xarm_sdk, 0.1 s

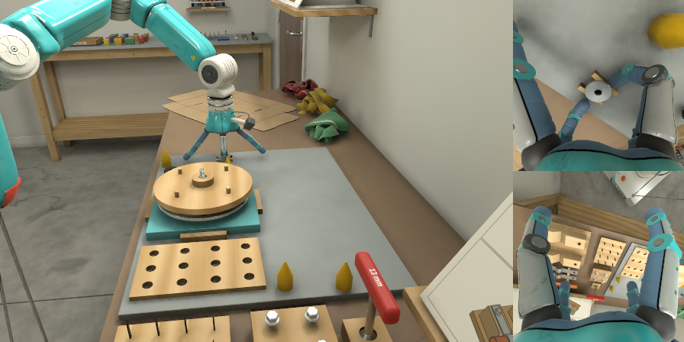R 404 -110 321, 0 0 -100, 0 100 0, 126, tips 0 -73 123, 72 0 123, 0 72 123, -72 0 123. L 294 595 19, 0 0 -100, 50 -87 0, 38, tips 0 26 111, 96 0 108, 0 -25 111, -93 0 112. Base. Camera 732 -188 425, -37 82 -45, 92 40 -2
right.set_servo_cartesian([404.4, -110.3, 321.0, 180.0, -0.1, -180.0])
right.set_gripper_position(850)
right.move_thumb(0.0, -72.6, 123.2)
right.move_index(72.4, 0.0, 123.3)
right.move_middle(0.0, 72.4, 123.3)
right.move_ring(-72.4, 0.0, 123.3)
left.set_servo_cartesian([294.2, 595.0, 18.7, -179.9, -0.3, 29.9])
left.set_gripper_position(255)
left.move_thumb(0.0, 25.8, 111.0)
left.move_index(96.2, 0.0, 108.5)
left.move_middle(0.0, -25.4, 111.4)
left.move_ring(-92.8, 0.0, 111.6)
base.move(0.0, 0.0, 0.0)

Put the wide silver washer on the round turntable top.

right.set_servo_cartesian([404.5, -110.4, 320.9, 180.0, 0.0, -180.0])
left.set_servo_cartesian([294.2, 594.9, 18.9, -179.9, -0.3, 29.9])
left.set_gripper_position(141)
left.move_thumb(0.0, 18.7, 110.5)
left.move_index(95.7, 0.0, 108.9)
left.move_middle(0.0, -17.8, 110.4)
left.move_ring(-95.7, 0.0, 108.8)
